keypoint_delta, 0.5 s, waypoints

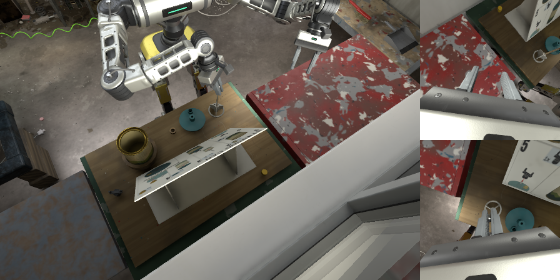R 58 734 530, 31 94 -15, -44 0 -90, 7. L 363 686 604, -18 82 -54, -95 0 32, 50. Base. Camera 1793, 3 91 41, 100 -3 0

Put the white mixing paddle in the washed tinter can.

R496466499494501486497501500 L500500500
